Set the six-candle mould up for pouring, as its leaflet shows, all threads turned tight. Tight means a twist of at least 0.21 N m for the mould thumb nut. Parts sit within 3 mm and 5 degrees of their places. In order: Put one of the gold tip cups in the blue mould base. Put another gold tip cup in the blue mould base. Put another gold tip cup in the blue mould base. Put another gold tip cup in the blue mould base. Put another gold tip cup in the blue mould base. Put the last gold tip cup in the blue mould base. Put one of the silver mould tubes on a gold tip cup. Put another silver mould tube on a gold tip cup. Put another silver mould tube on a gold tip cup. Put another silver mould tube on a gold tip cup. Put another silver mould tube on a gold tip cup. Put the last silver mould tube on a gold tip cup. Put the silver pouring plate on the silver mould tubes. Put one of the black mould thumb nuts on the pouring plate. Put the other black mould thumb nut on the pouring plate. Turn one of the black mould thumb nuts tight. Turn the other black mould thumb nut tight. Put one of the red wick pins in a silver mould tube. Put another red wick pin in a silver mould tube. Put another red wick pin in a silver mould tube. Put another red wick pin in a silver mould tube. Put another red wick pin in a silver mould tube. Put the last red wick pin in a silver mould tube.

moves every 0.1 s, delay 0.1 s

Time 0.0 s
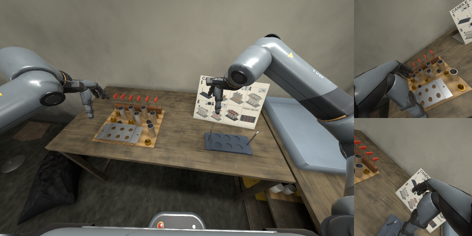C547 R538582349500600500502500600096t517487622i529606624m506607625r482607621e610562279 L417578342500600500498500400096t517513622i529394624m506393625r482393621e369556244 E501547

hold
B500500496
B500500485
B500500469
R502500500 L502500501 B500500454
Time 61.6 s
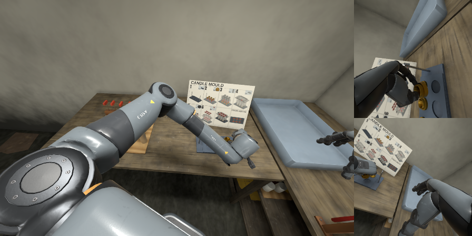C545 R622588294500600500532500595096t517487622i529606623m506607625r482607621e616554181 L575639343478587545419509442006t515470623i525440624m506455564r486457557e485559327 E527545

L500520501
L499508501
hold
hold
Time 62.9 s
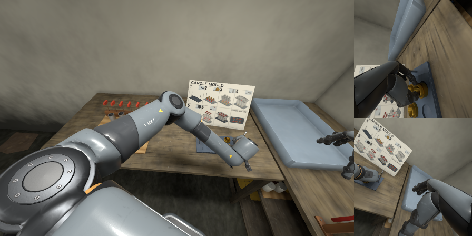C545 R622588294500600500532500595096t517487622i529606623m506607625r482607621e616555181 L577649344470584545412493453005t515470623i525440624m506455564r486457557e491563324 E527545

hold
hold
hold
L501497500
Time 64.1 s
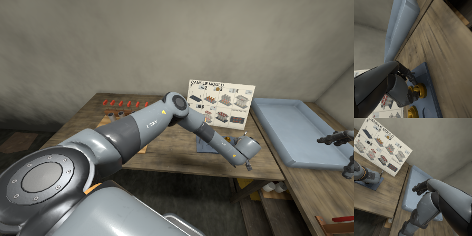C545 R622588294500600500532500595096t517487622i529606623m506607625r482607621e616554181 L579650344468583545411489457005t515470623i525440624m506455564r486457557e493563322 E527545

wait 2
Lt504486496i499512495r500501501
Lt503497499i500501499m500501505r500502504
L500501500t502509501i501489501m500499507r500501505
Lt502514501i501484502m500500510r500502507
Lt502516501i501484501m500500507r500501507
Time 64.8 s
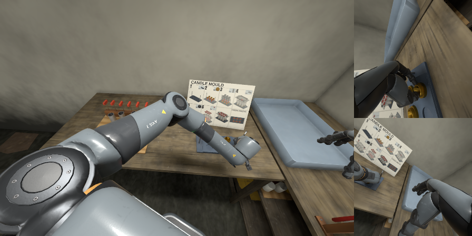C544 R622588294500600500532500595096t517487622i529606623m506607625r482607621e616554181 L579650344467583545411489456007t515470623i525438623m506456568r487459560e493563322 E527545

Lt502515501i501492501
Lt502512500i500498500
Lt501504500
Lt500498500
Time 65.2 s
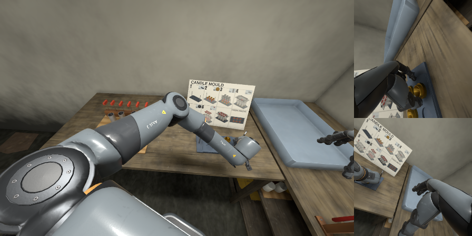C545 R622588294500600500532500595096t517487622i529606623m506607625r482607621e616554181 L579651344467583545411489457031t517487624i526423625m506456575r487460567e493563322 E527545

Lt499495500
L500494500
L500484500
L496472501500498500500t500499500
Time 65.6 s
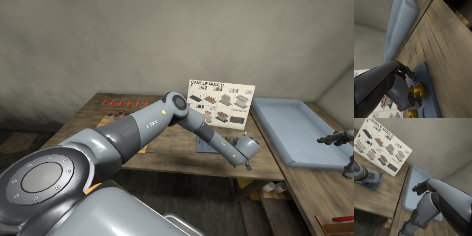C545 R622588294500600500532500595096t517487622i529606623m506607625r482607621e616554181 L579650344467583545411489457028t517485623i526424625m506456575r487459567e493563322 E527545

L489461502500495499500e487475511
L479458505501491497500e480472514
L467464507501486496500e475475515
L460472509501483496500e470481514
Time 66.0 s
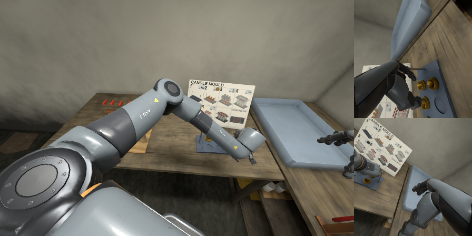C544 R622587294500600500532500595096t517487622i529606623m506607625r482607621e616554181 L574634345467584544414491450027t517484623i526424625m506456575r487459567e487553327 E527545

L457480510501482495500e469487512
L457489509501482495500e469494510
L459493508501482495500e473497507
L461496508501482495500e474496506
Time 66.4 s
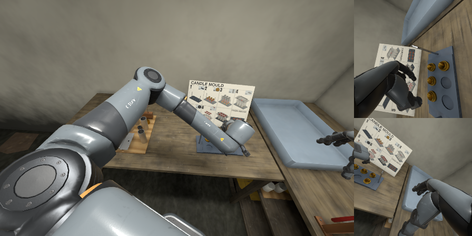C544 R622588294500600500532500595096t517487622i529606623m506607625r482607621e616554181 L556626349464586536429499430027t517484623i526424625m506456575r487459567e474547333 E527545

L462496508502481495500
L463498508502481496500
L464499508501482496500
L465499508501482495500
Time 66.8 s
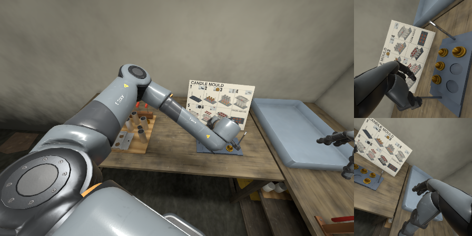C544 R622588294500600500532500595096t517487622i529606623m506607625r482607621e616555181 L539624352462588527451506413027t517484623i526424625m506456575r487459567e462547335 E527545

L466499507501482495500e478498501
L467498507502482495500
L467498507502482495500
L468498507501482495500
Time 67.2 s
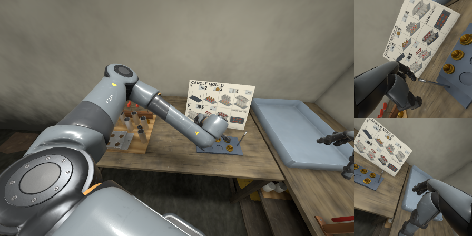C545 R622588294500600500532500595096t517487622i529606623m506607625r482607621e616554181 L524624355464591519477511403027t517484623i526424625m506456575r487459567e452547335 E527545

L468498507501482495500
L468499507501483495500
L467499507501482495500e478496496
L467498506502482495500
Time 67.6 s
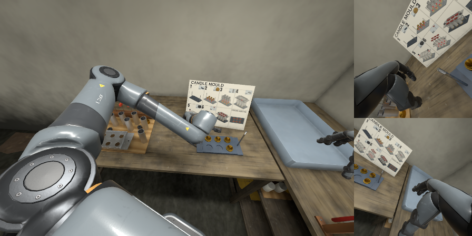C545 R622588294500600500532500595096t517487622i529606623m506607625r482607621e616554181 L510623358468594511504513401027t517484623i526424625m506456575r487459567e441548334 E527545

L468498506502482495500
L467498507501482495500
L466498507501482495500
L466498507501483495500
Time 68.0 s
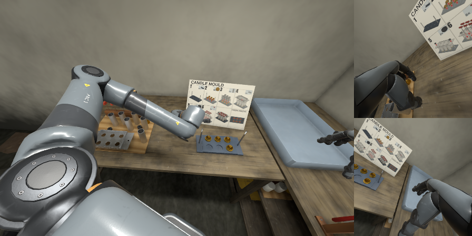C545 R622588294500600500532500595096t517487622i529606623m506607625r482607621e616554181 L495622361474596505533514407027t517484623i526424625m506456575r487459567e431546332 E527545

L466498507501483495500
L466499507501483495500e478492489
L465498507501482495500
L463498507502482495500
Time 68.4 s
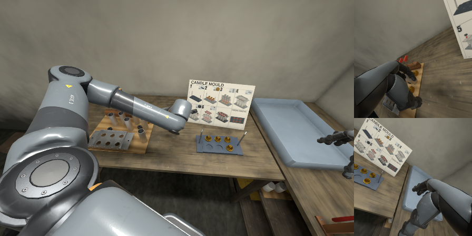C545 R622588294500600500532500595096t517487622i529606623m506607625r482607621e616554181 L480622364481598501557512419027t517484623i526424625m506456575r487459567e420544327 E527545

L461499507502482495500
L460498508501483495500
L457499509501482495500
L455503509501482495500
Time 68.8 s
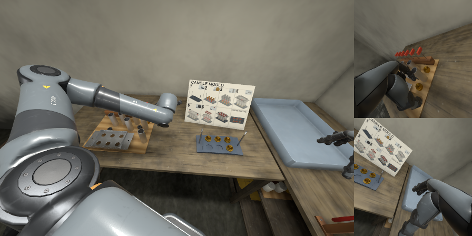C545 R622588294500600500532500595096t517487622i529606623m506607625r482607621e616554181 L463621367490599499578508438027t517484623i526424625m506456575r487459567e410541320 E527545

L452507509501483495500
L455515508501485496500
L464525506501487496500
L476528504501491497500
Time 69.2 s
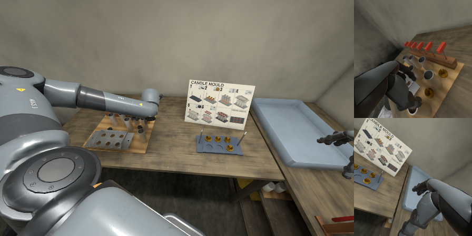C544 R622588294500600500532500595096t517487622i529606623m506607625r482607621e616554181 L444625371498600499591502460027t517484623i526424625m506456575r487459567e401539313 E527545

L489524502e503504504
L498516500
hold
hold
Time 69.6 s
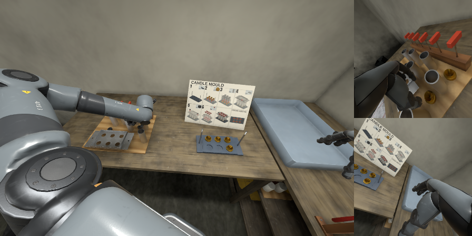C545 R622588294500600500532500595096t517487622i529606623m506607625r482607621e616554181 L437635372500600500594499467027t517484623i526424625m506456575r487459567e401541313 E527545

L500500500
hold
L500500500
hold
hold
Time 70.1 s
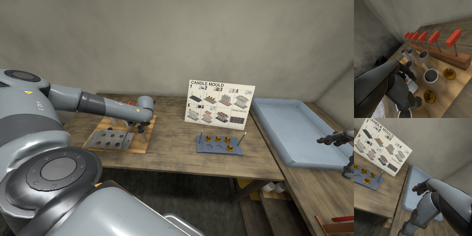C545 R622588294500600500532500595096t517487622i529606623m506607625r482607621e616554181 L437635372500600500594500467027t517484623i526424625m506456575r487459567e401541313 E527545

L501506500
L503514500
L504523500
L503528501
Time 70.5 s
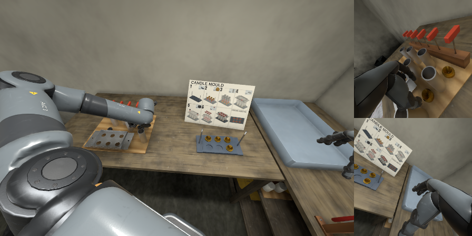C544 R622588294500600500532500595096t517487622i529606623m506607625r482607621e616554181 L438639373500600500594500467027t517484623i526424625m506456575r487459567e402543315 E527545

L502528500
L501523500
L500516499
L500510499
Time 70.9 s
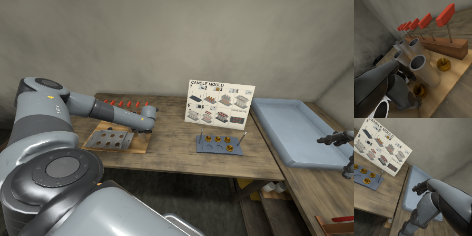C545 R622588294500600500532500595096t517487622i529606623m506607625r482607621e616554181 L439651373500600500594500467027t517484623i526424625m506456575r487459567e406548318 E527545

hold
L500501500
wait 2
Lt500495500i499506500
hold
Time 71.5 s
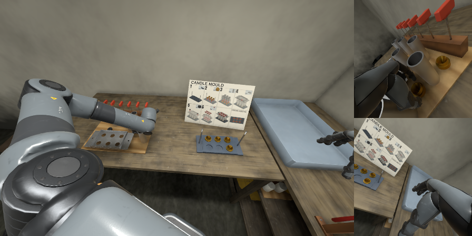C545 R622588294500600500532500595096t517487622i529606623m506607625r482607621e616554181 L439653372500600500594500467027t517484623i526424625m506456575r487459567e406550319 E527545

Li499506500
Lt500496500i499506500
Lt500496500i499506500
Li499506500
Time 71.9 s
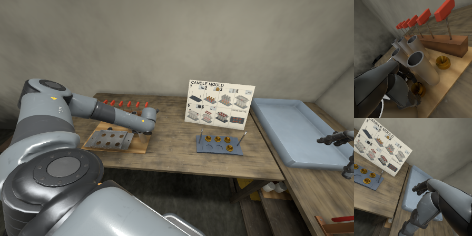C545 R622588294500600500532500595096t517487622i529606623m506607625r482607621e616554181 L439653372500600500594500467018t517478624i525431625m506456575r487459567e406550319 E527545

Li500505498
Lt501494499i500507498m500500498r500500498
L500497500t501491498i499509497m500500497r500500497
L500491500t501490498i499509498
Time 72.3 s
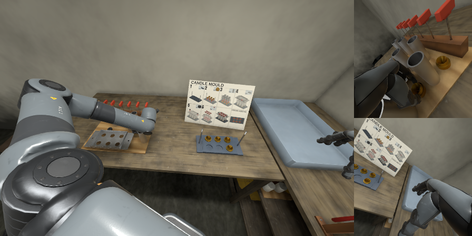C545 R622588294500600500532500595096t517487622i529606623m506607625r482607621e616554181 L439652372500600500594500467016t517478624i525434625m506456574r487459566e406550319 E527545

L501482500t501489498i499510498m500500497r500500497
L502472500500501500500t502489498i499511497m500500497
L502461499500503500500t502488498i499512497m500500497r500500498
L505453497500506500500t503487497i499513496r500499498
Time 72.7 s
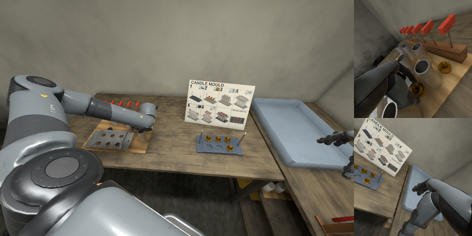C545 R622588294500600500532500595096t517487622i529606623m506607625r482607621e616554181 L439643372500600500594500466015t516477623i525434625m506456570r487459562e404546316 E527545

L509449496500509500500
L514450494500511501500t503485496i499515495m500500498r500499498
L521454490500512501500
L529459486500513500500t503483496i499517494m500500498r500500498
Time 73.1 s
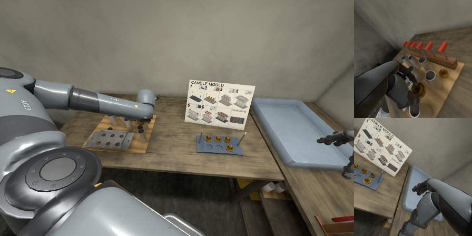C545 R622588294500600500532500595096t517487622i529606623m506607625r482607621e616554181 L444621370500600501588500453014t516476623i525434625m506456568r487458560e399538310 E527545

L536468483500515500500t503482496i498518494m500500498
L543478480499516500500e507495507
L546488478499516500500t504480495i498520493m500499498r500499499e514497514
L547497478500516500500e516503518
